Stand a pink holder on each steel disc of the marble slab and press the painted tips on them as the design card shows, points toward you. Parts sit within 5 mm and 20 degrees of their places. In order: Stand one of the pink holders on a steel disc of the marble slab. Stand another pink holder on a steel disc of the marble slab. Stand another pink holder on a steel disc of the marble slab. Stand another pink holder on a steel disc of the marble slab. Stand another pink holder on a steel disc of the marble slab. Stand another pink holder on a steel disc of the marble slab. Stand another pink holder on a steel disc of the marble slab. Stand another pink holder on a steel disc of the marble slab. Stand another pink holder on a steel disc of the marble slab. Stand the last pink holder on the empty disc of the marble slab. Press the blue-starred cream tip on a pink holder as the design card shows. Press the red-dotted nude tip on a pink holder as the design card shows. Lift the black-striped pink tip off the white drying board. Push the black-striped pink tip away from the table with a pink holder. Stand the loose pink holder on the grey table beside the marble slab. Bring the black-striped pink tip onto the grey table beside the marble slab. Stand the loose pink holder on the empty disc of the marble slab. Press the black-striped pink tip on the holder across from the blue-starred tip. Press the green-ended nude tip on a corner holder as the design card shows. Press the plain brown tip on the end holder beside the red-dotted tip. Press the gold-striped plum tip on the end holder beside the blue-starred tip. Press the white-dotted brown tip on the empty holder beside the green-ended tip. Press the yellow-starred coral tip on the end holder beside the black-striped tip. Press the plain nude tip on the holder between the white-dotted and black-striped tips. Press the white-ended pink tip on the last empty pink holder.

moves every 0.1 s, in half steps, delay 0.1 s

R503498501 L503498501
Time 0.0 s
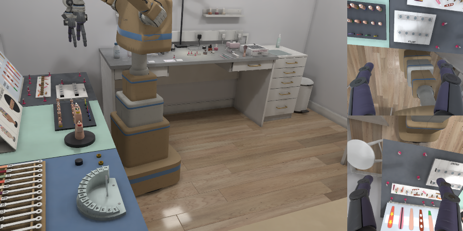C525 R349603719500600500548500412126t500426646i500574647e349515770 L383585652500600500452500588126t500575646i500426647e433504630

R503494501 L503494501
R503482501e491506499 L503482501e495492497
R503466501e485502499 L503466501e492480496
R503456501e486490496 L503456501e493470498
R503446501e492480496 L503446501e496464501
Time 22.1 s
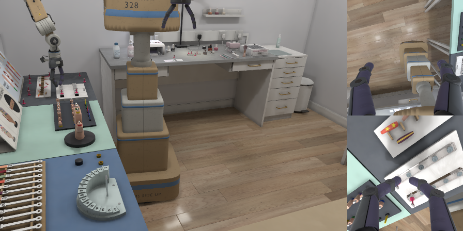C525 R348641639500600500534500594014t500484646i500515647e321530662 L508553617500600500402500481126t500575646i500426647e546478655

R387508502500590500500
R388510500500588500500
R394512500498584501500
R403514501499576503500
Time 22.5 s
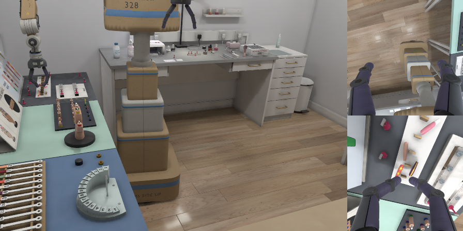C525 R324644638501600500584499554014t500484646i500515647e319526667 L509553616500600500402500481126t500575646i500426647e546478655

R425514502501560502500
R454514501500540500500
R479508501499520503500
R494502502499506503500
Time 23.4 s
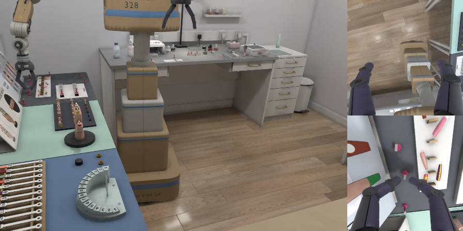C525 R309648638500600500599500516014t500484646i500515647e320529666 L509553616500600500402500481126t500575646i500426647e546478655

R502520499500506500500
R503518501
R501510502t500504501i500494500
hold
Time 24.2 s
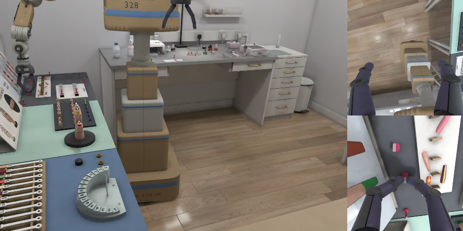C525 R309652638500600500599500514004t500489646i500510647e321533664 L509553616500600500402500481126t500575646i500426647e546478655

Rt500505497i500490495
Rt500508495i500486492
R503494503500502500500
R514482504500510500500t500510496i500487494
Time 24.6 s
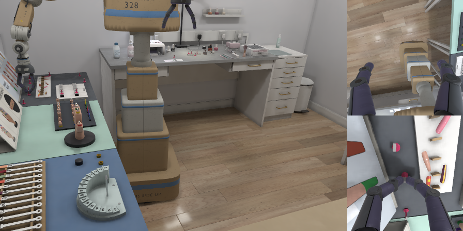C525 R309652638500600500599500514002t500490646i500508647e321533664 L509553616500600500402500481126t500575646i500426647e546478655

R528470503498522501500
R554468505498546501500
R578472507500568500500
R592476509502580499500
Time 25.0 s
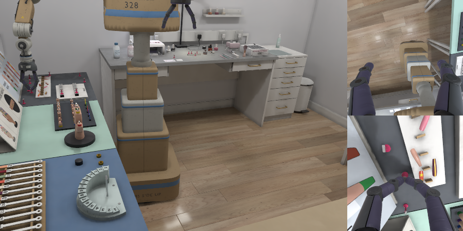C525 R315648638500600499600500496001t500490646i500508646e319528666 L509553616500600500402500481126t500575646i500426647e546478655

R594478509501582497500
R594478509499580498500
R594480509500580500500
R589486508500576500500
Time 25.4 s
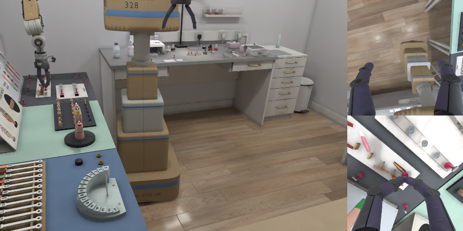C525 R334643640500600500581500441000t500491646i500508646e319527666 L509553616500600500402500481126t500575646i500426647e546478655

R580490507499570498500
R559498506499552498500
R540504506500534500500e510518480
R520504504502518499500e507508483
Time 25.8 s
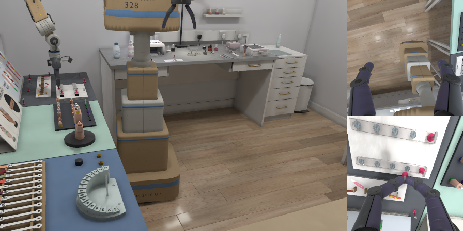C525 R351642641500600499543500410000t500491646i500508646e321531663 L509553616500600500402500481126t500575646i500426647e546478655

hold
hold
hold
R499504503
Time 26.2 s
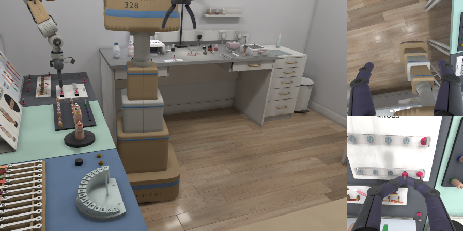C525 R353643641500600500536500407000t500491646i500508646e322532661 L509553616500600500402500481126t500575646i500426647e546478655

R498512501
R500512500
R501506502t500507497i500490496
R501500504498500501500t500502499i500497499
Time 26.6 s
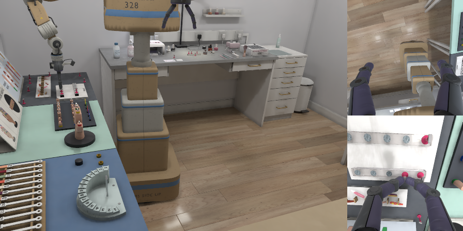C525 R353645640500600500536500407000t500491646i500508646e322533661 L509553616500600500402500481126t500575646i500426647e546478655

Rt500499500i500501500
Rt500497500i500503500
Rt500495500i500505500
Rt500493500i500507500
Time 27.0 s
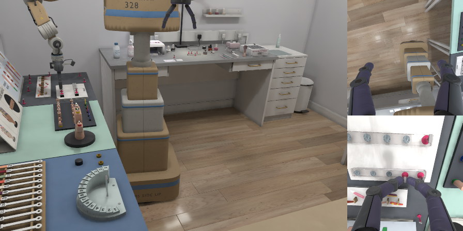C525 R353645641500600500536500407005t500488646i500510647e322533661 L509553616500600500402500481126t500575646i500426647e546478655

Rt500496500i500505500
hold
R501492504
R504470513500494500500
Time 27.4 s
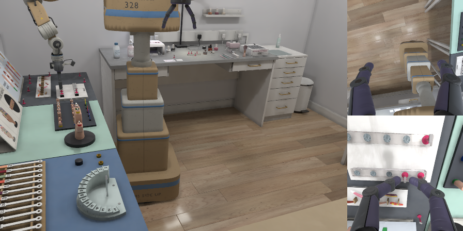C525 R353646641500600500536500407015t500483646i500516647e322533661 L509553616500600500402500481126t500575646i500426647e546478655

R508450531500488500500
R518456572500472500500
R526476609500458500500
R531494629500452500500
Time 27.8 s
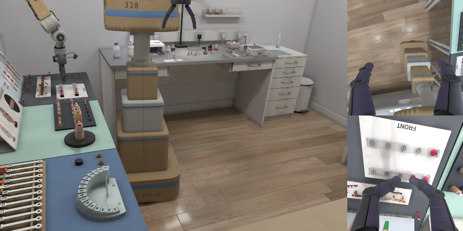C525 R355638651500600500550500413016t500483646i500516647e320528665 L509553616500600500402500481126t500575646i500426647e546478655

R531506631499450498500
R531514631499450498500
R530520627500452500500
R528524619500454500500
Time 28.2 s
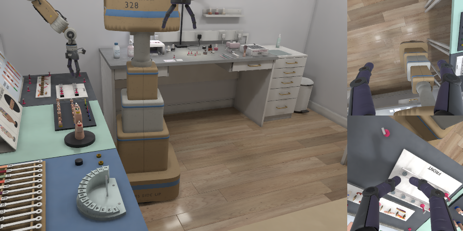C525 R362640678500600500577500437016t500483646i500516647e318529670 L509553617500600500402500481126t500575646i500426647e546478655

R524528614498456501500
R518528591498466501500
R512524559498478501500e522562520
R508516531497488499500
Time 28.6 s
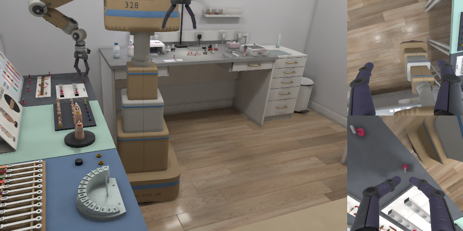C525 R367646700500600501592500461016t500483646i500516647e322546676 L509553617500600500402500481126t500575646i500426647e546479655

hold
hold
hold
R504512499500496500500
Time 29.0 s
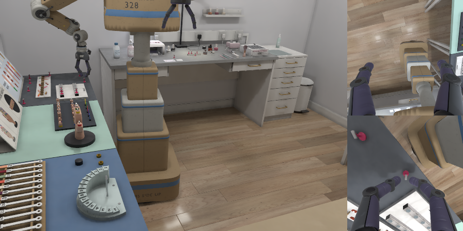C525 R367648702500600500593499464016t500483646i500516647e324550677 L509553616500600500402500481126t500575646i500426647e546479655

R503524497501492502500
R501520497
R500510500500498500500t500505500i500495500
R503502501
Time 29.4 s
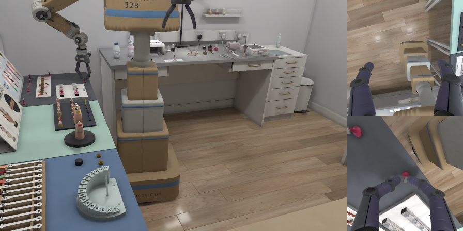C525 R367652701500600500594500467015t500484646i500516647e325552676 L509553616500600500402500481126t500575646i500426647e546479655

Rt500505500i500495500
Rt500505500i500494500
Rt500505500i500495500
Rt500501500i500499500
